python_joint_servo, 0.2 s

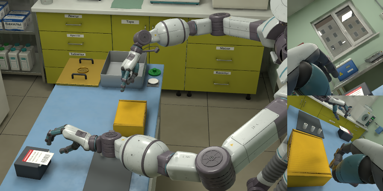R joints 78 57 -68 86 -73 51 134, 766 -286 137, 10 15 -98, 49 86 18, 0, tips 44 98 116, 40 136 149, 7 50 81. L joints 80 43 -81 76 -28 -27 106, 992 253 162, 74 -9 -67, -67 8 -74, 43, tips 21 -26 154, 30 -89 155, 6 -89 155. Torso joints 533. Base. Camera 511 1496 1247, 8 -83 -55, -100 -10 0
right.servo_j([1.360, 0.994, -1.188, 1.499, -1.267, 0.884, 2.338])
right.gripper.move(0.000)
right.move_thumb(0.044, 0.098, 0.116)
right.move_index(0.040, 0.136, 0.149)
right.move_middle(0.007, 0.050, 0.081)
left.servo_j([1.395, 0.748, -1.408, 1.325, -0.485, -0.466, 1.855])
left.gripper.move(0.043)
left.move_thumb(0.021, -0.026, 0.154)
left.move_index(0.030, -0.089, 0.155)
left.move_middle(0.006, -0.089, 0.155)
torso.move(0.533)
base.move(0.000, 0.000, 0.000)

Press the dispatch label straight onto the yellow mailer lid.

right.servo_j([1.361, 0.992, -1.188, 1.497, -1.267, 0.885, 2.337])
right.move_thumb(0.044, 0.097, 0.117)
right.move_middle(0.007, 0.050, 0.080)
left.servo_j([1.294, 0.708, -1.291, 1.268, -0.709, -0.443, 1.976])
left.gripper.move(0.032)
left.move_thumb(0.022, -0.033, 0.154)
left.move_index(0.030, -0.082, 0.155)
left.move_middle(0.006, -0.084, 0.155)
